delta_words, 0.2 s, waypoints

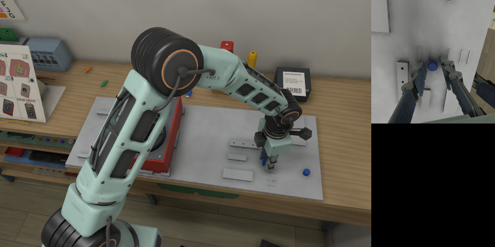R 186 823 408, 0 100 0, 17 0 -99, 32. Base. Camera 862, -7 82 57, 100 9 0

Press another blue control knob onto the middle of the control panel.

R right 0 tipaway 0 close 22 B500500500
